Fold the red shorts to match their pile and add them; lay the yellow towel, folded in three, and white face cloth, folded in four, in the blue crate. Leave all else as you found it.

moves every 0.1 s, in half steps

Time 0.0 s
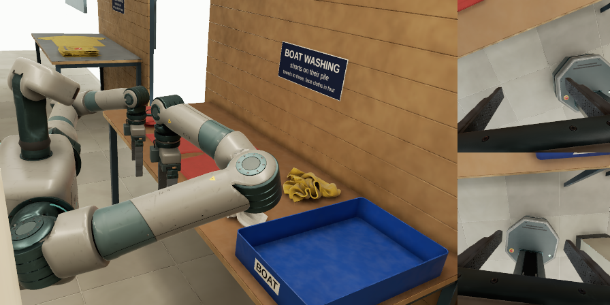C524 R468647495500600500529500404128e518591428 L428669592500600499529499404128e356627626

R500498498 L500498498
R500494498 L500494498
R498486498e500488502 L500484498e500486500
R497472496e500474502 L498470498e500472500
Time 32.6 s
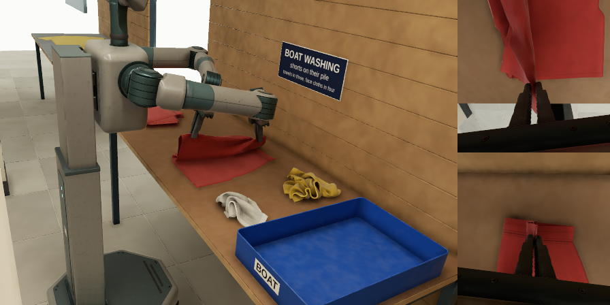C524 R554683717516592535547525415005e539606610 L475665666474596511546522414010e469592742

R502506489518500509500 L524522455514500499500
R502508489518500509500 L523522457514500499500
R501510492518500509500 L521524460512502500500
R501508492518500511500 L520526462512502500500
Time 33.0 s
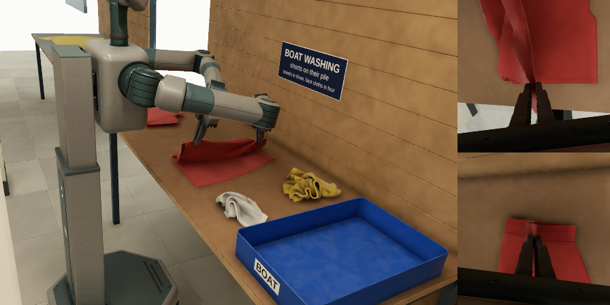C524 R555685716510589545545536418005e540611602 L479669659474595520546530416010e477594729

R501510492518500511500 L518526464514502499500
R501510492518500509500 L518528466514502501500
R501510492518500509500 L516530467514502501500
R501510492518500509500 L515532469514502501500
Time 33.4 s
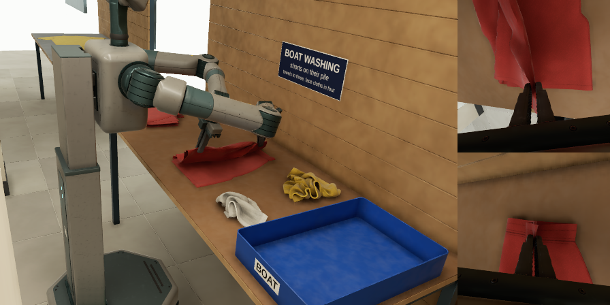C524 R555687714505584554542548423005e541616595 L483675653473592529544538419010e482596716

R501510492518500509500 L513536471514502501500
R501512494518500509500 L515538471514504501500
R499514494518500509500 L513540473514504501500
R499514494518500509500 L511542474514504499500
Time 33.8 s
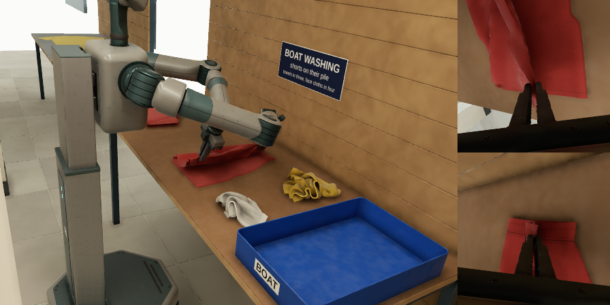C524 R556690713500577563539558429005e540622588 L486682648472588538542547422009e486600703

R499514494516500509500 L512544476514502499500
R499514494516500509500 L510546478514504499500
R499514496516500507500 L511544480514504501500
R501514496515500505500 L507540484513504502500
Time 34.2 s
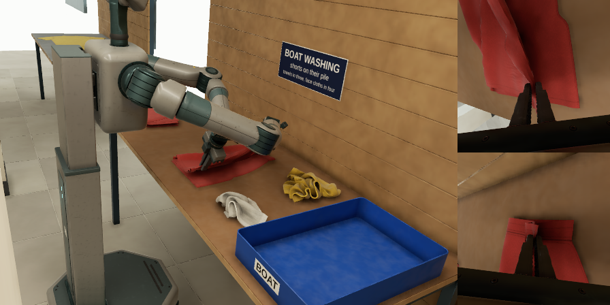C524 R556693712496571571536567435005e539627583 L488690644472584547540554426009e487606691

R499512496511500506500 L506534487510502500500
R498506498509502504500 L503526491
R496502501 L499514496504500499500
hold
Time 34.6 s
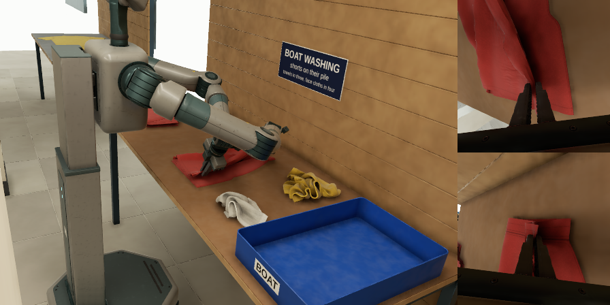C524 R556694711495567574534571438005e537631581 L489695642472582550540557428009e487610685

hold
R498498500
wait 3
R496498503
R495498505 L496498503
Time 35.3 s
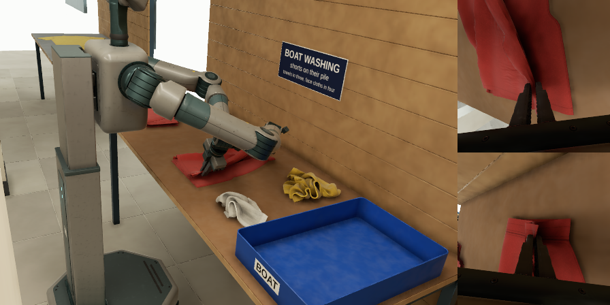C524 R556694711495567574534571438005e537631581 L489695642472582550540558429009e487610685

hold
hold
hold
hold
R496498501500498500519 L498498500500500500515
